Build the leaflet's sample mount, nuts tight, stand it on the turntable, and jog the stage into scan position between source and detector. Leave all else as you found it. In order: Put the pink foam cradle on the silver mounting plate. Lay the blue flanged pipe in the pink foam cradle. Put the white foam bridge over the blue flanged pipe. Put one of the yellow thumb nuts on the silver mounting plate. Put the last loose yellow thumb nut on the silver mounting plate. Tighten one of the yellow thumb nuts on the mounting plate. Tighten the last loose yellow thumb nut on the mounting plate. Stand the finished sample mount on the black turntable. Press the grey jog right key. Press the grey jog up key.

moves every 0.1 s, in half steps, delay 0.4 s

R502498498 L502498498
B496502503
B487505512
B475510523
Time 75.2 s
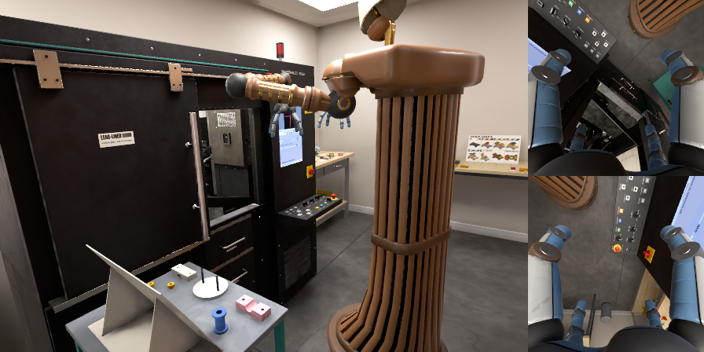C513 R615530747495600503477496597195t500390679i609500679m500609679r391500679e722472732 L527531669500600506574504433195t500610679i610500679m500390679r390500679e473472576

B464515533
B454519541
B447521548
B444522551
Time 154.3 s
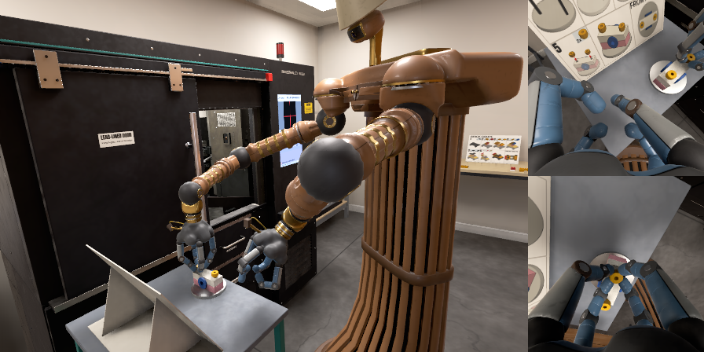C513 R431638494500600500599500517019t500481678i520500678m500520678r481500678e470555591 L476628457431571483435450557014t500500678i534500632m500466632r466500632e524531376

R504498499500596500500 L479526584
R502498500500598500500 L481526580
R502500500500598500500e514530487 L483524563
R502500500500596502500 L483522545500498502500
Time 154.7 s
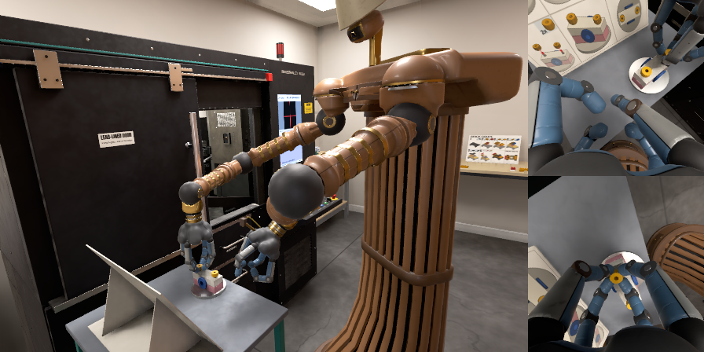C513 R431638494500600500583500445019t500481678i520500678m500520678r481500678e473562590 L470635476432571482434450556014t500500678i534500632m500466632r466500632e512544394

R502498500500598502500 L479522527
R502498498500600500500e517532482 L476524513
R502500498500602500500 L474524504502502500500e504512501
R504498499500602500500 L472526496
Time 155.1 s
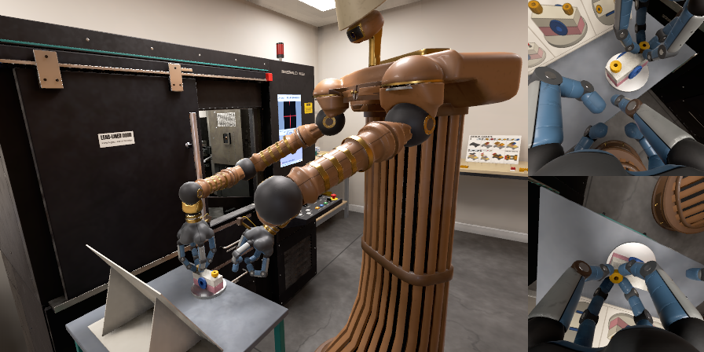C513 R431638495500600500524500403019t500481678i520500678m500520678r481500678e476569589 L466640490432570481433450555014t500500678i534500632m500466632r466500632e506551408

R504498499500602500500 L476524491
R504498499500602500500e520530477 L480522492
R504498499500600500500 L485518495
R503500497500600502500 L491512498
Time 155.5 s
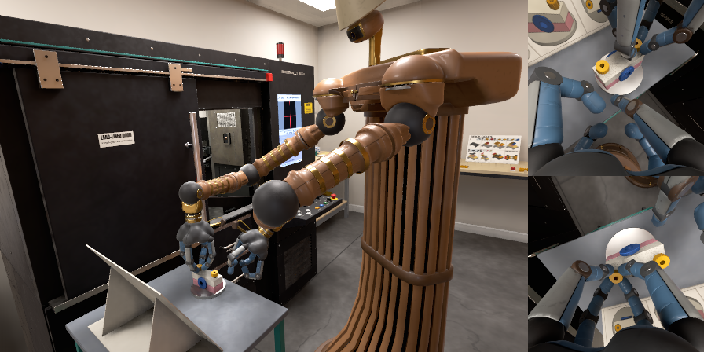C513 R431638494500600500457500410019t500481678i520500678m500520678r481500678e481578586 L460646492432571481433450555014t500500678i534500632m500466632r466500632e506554410

R504498499500602502500e519530473 L500510498
R504498499500602502500 L502508498
R503498497500602500500 L502508500
R503498497500604500500e520524469 L502508500
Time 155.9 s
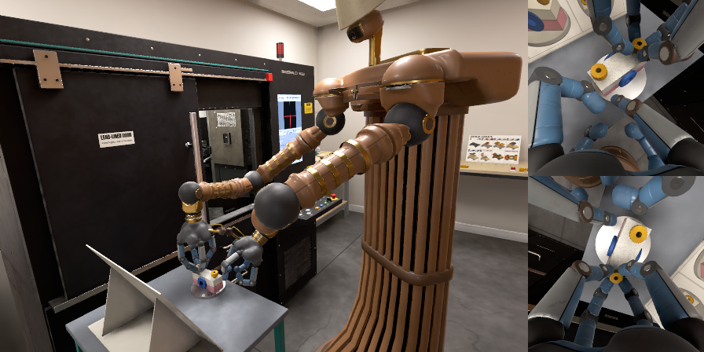C513 R431638495500600500403500475019t500481679i519500678m500520678r481500678e486586582 L456651491432571482433450555014t500500678i534500632m500466632r466500632e507555411

R504498499500606502500 L502508500
R502498500500606502500
R502498500500606500500e519520467
R502498498500606500500
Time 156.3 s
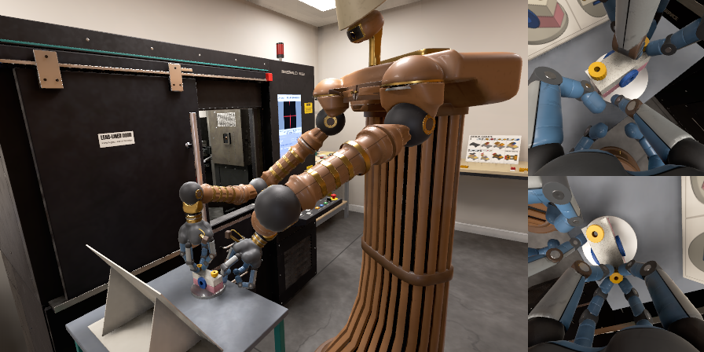C513 R431638494500600499410501543019t500481678i520500678m500520678r481500678e492592576 L455652491432571482434450555014t500500678i534500632m500466632r466500632e507556411

R504498499500590500500
R504498499500548502500
hold
hold
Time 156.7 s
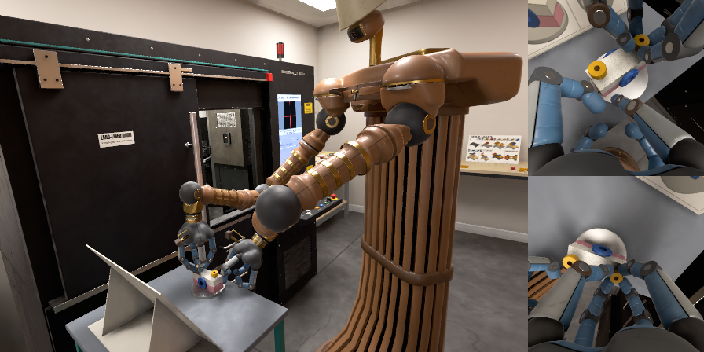C513 R431638495500600500470501595019t500481678i520500678m500520678r481500678e497598570 L456652491431570482434449555015t500500679i534500632m500466632r466500632e507556411

hold
hold
Rt500511494i484500491m500484491r515499492 Lt500499500
R502498500500494500500t500505497i493500496m500492496r507500496
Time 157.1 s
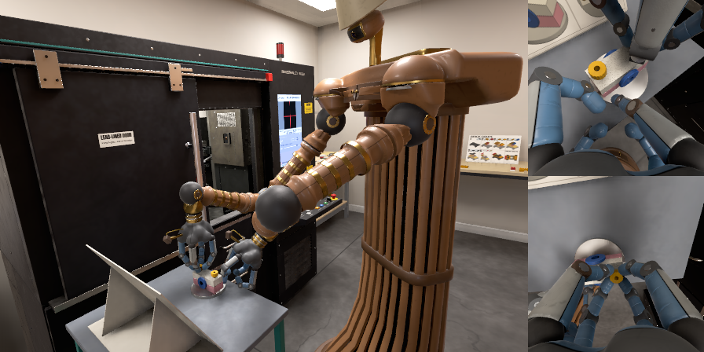C513 R431639495499600500501500600019t500481678i520500678m500520678r481500678e499600568 L455652491431570482434449555015t500500679i534500632m500466632r466500632e507556411

R502498500500492500500t500499500i501500500m500501500r499500500e488490503
R502498500500490500500t500499500
R502494500500484500500t500498500i501500500m500501500r498500500
R502492500500474500500t500498500i502500500m500502500r498500500
R500494500500444500500t500497500i503500500m500503500r496500500
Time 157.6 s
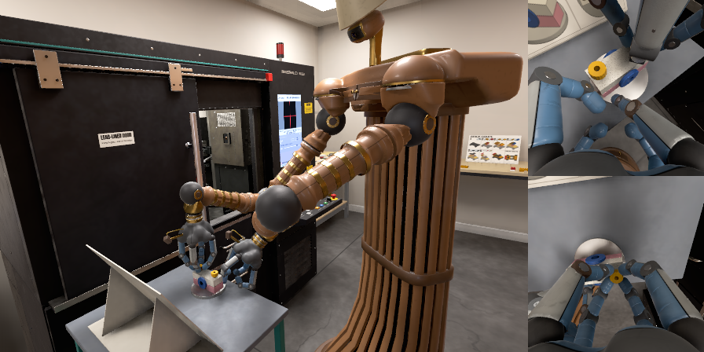C513 R431638495499600500498500600021t500480679i521500679m500521679r480500678e499599569 L456652491431570482434449555015t500500679i534500632m500466632r466500632e507556411

R500496500500414500500t500493500i507500499m500507499r494500500e472474522
R500498500500400500500i505500500m500506500r494500500
R502500502500398498500m500503500
R502498502500398498500e471470525
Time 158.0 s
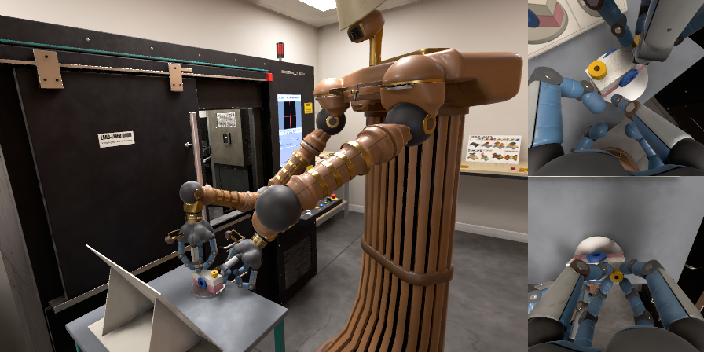C513 R431638494499600500473500596027t500477679i524500679m500524679r477500679e497598570 L456652491431570482434449555015t500500679i534500632m500466632r466500632e507556411

R500496502500398500500 Lt500499499
R500498500500400500500e470464523
R502500500500400498500
R500498500500398498500
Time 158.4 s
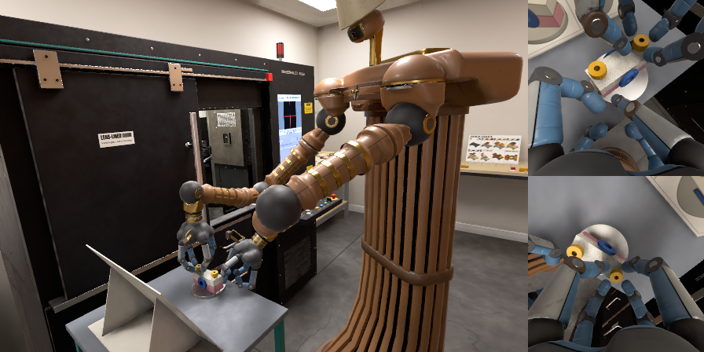C513 R431638494500600500419500558038t500472679i528500679m500529679r472500678e491592577 L456652491431570482434449555015t500500679i534500632m500466632r466500632e507556411

R500498500500398500500e471464519 Lt500498499
R502498500500400500500
R502498502500400498500
R502498502500398498500e474460514
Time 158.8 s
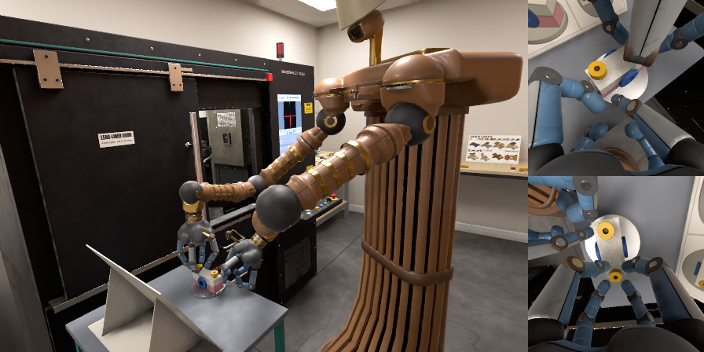C513 R431638494500600500401500484037t500471679i528500679m500529679r471500679e486585582 L455652491431570482434449555015t500501679i534500632m500466632r466500632e507556411

R502498500500398500500
R502496500500398500500
R502498500500400498500e477460507
R500498500500402500500
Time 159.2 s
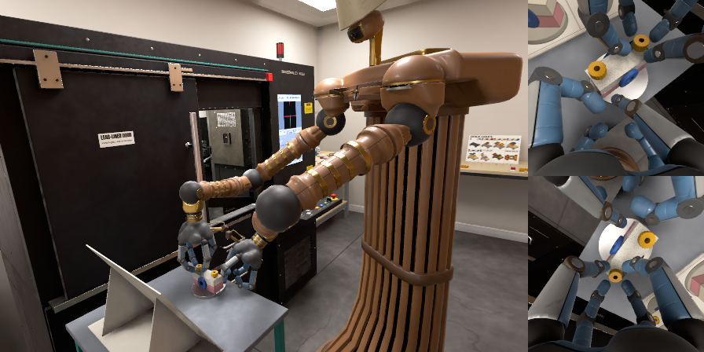C513 R431638495500600500441500419037t500471679i528500679m500529679r471500679e480577586 L455652491431570482434449555015t500500679i534500632m500466632r466500632e507556411

R500498500500402500500
R502498500500404500500 Lt500498499
R502498500500404500500e482464502
R502498500500404500500
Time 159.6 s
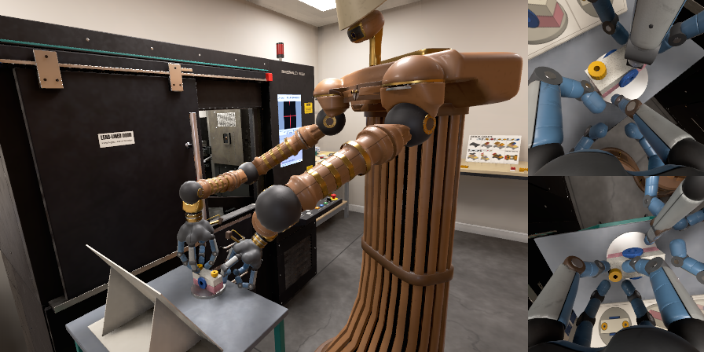C513 R431638494500600500515500401037t500471679i528500679m500529679r471500679e476569589 L455652491431570482434449555015t500500679i534500632m500466632r466500632e507556411

R502498500500404500500
R502498500500404498500
R500498500500404500500e487470499
R502498500500402500500
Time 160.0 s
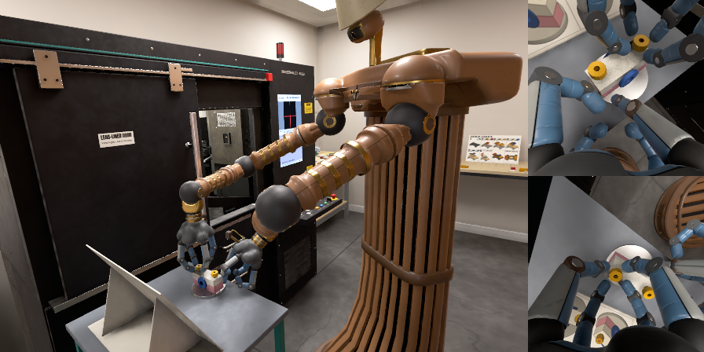C513 R431638494499600500584501445037t500471679i528500679m500529679r471500679e472561590 L455652491431570482434449555015t500500679i534500632m500466632r466500632e507556411

R502498500500402500500
R502498502500404500500e489472496
R502498500500404500500 Lt500497498
R502500500500416500500
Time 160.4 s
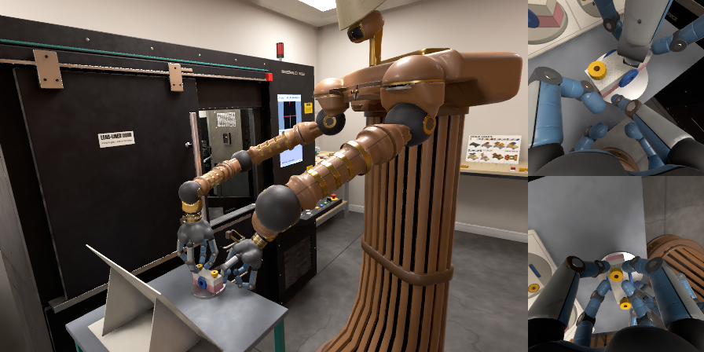C513 R431638494500600500600500507037t500471679i528500679m500529679r471500679e470555591 L455652491431570482434449555015t500500679i534500632m500466632r466500632e507556411

R502502500500440500500
R502502502500466500500
R502500500500486500500
hold
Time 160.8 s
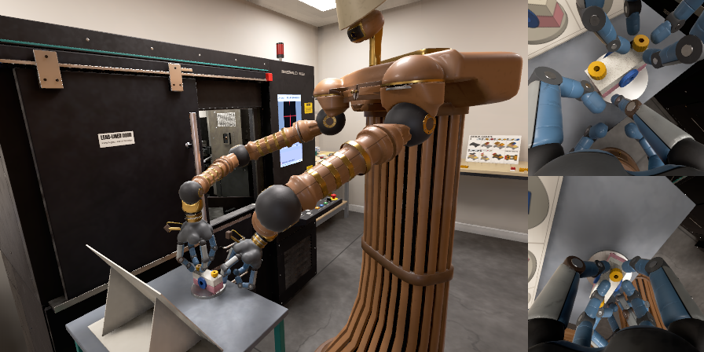C513 R431638494500600500564500577037t500471679i528500679m500529679r471500679e468550591 L455652491431570482434449555015t500500679i534500632m500466632r466500632e507556411

hold
Lt500497499
hold
hold
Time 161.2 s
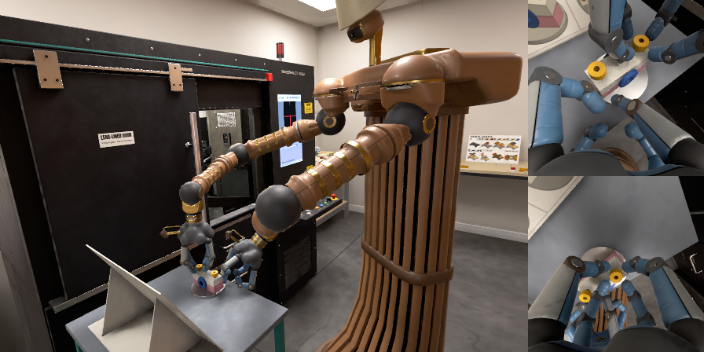C513 R431638495500600500551500586037t500471679i528500679m500529679r471500679e467549590 L455652491431570482434449555015t500500679i534500632m500466632r466500632e507556411

R502500498
Lt500499499
hold
hold
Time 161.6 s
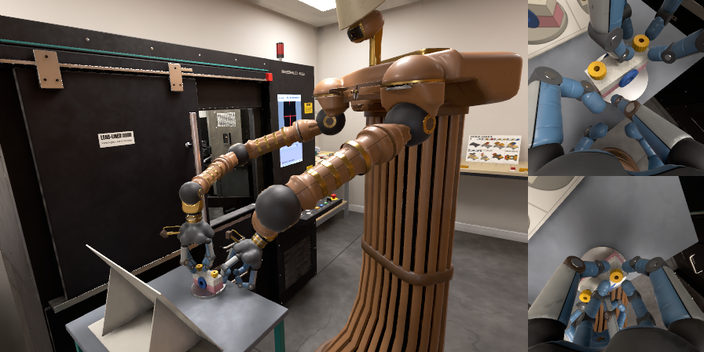C513 R431638494500600500551500586037t500471679i528500679m500529679r471500679e467549590 L455652491431570482434449555014t500500679i534500632m500466632r466500632e507556411

Rt500505500i495500500m500496500r504500500
R500498500500502500500 Lt500498498
R500498500500504500500t500505500i495500500m500495500r504500500
R502500500500504500500t500505500i495500500m500495500r505500500
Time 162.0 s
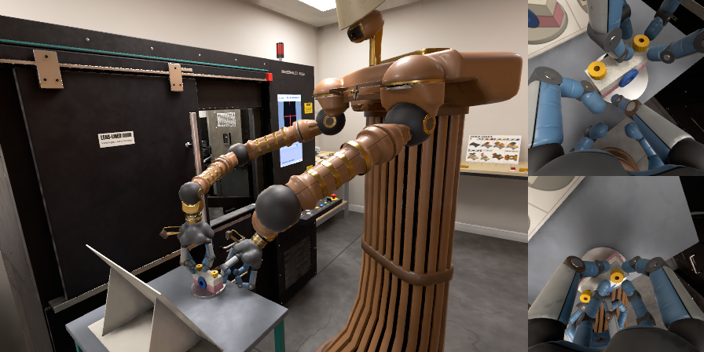C513 R431638494500600500551500586037t500472679i528500679m500528679r471500679e467549590 L455652491431570482434449555015t500500679i534500632m500466632r466500632e507556411

R504500499500506500500t500505500i495500500m500495500r505500500 Lt500496498
R502498500500514500500t500505500i494500500m500495500r505500500e499498496 Lt500498500
R502498500500546500500t500505500i499500500m500500499r505500500
R502500498500580500500t500501499i497500498m500498499r501500499 Lt500497499
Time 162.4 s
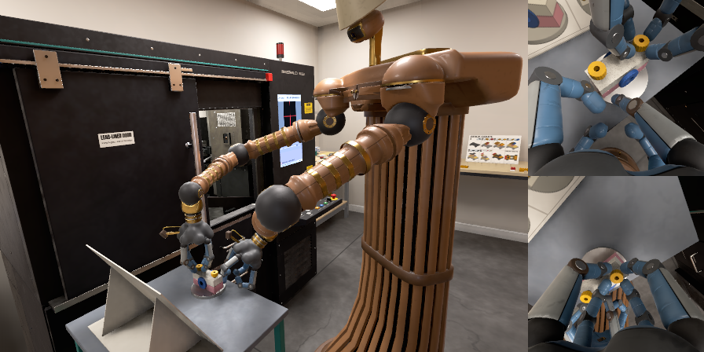C513 R431638494500600500553500585026t500478679i523500679m500524679r476500679e468549590 L455652491431570482434449555015t500501678i534500632m500466632r466500632e507556411

R502500500500594500500t500504497i492500496m500492496r506500497e507524496
R504500499500596500500t500507495i487500493m499487494r509500494
R504498499500596500500t500509495i485501492m499486493r511500494
R504498499500596500500i486501493m499487494 Lt500498499
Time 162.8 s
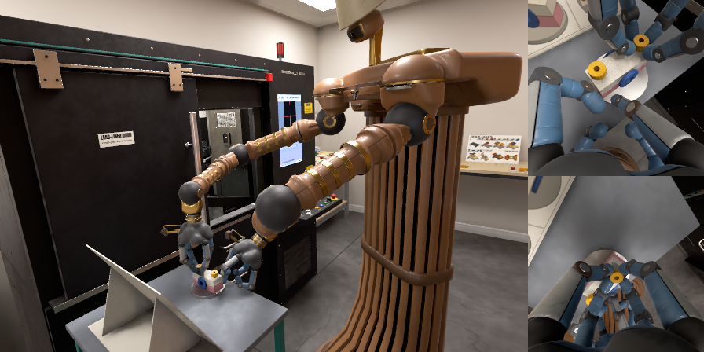C513 R431638494500600500584500554022t500481679i522500680m501523679r480500679e468551590 L455652491431570482434449555014t500500679i534500632m500466632r466500632e507556411

R503498497500596502500e510528492 Lt500499499
R503498497500596502500m500488494
R503498497500596500500e510526490
R503498497500596500500
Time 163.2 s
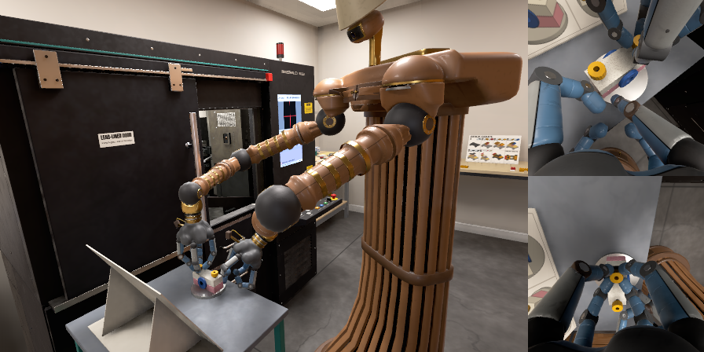C513 R431639494500600500599500483020t500481679i520499679m500521679r480499678e471558590 L455652491431570482434449555014t500500679i534500632m500466632r466500632e507556411

R504498499500596500500 Lt500498498
R504498499500596500500e514530489
R502498498500598500500
R502498498500600500500 Lt500497498
